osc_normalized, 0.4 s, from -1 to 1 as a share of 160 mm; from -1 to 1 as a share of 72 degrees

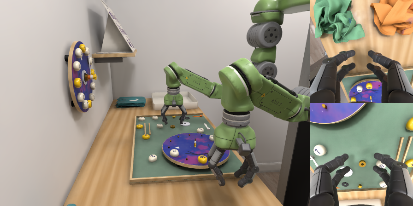R 497 -205 69, -3 -11 -99, 100 -9 -1, 61, tips 18 -38 147, 18 38 147, -18 38 147, -18 -38 147. L 431 339 123, 0 0 -100, 98 -18 0, 29, tips 19 23 147, 18 -23 146, -18 -23 146, -18 22 146. Base. Camera 643 784 463, -5 -96 -29, -100 6 -2

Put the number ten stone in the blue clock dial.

[0.297, -0.346, -0.066, -0.032, 0.009, -0.374, 0.03, 0.000, 0.000, 0.000, 0.000, 0.000, 0.000, 0.000, 0.000, 0.000, 0.000, 0.000, 0.000, 0.001, -0.002, 0.001, 0.000, 0.000, 0.000, 0.54, 0.000, 0.000, 0.000, 0.000, 0.000, 0.000, 0.000, 0.000, 0.000, 0.000, 0.000, 0.000, 0.000, 0.000, 0.000]
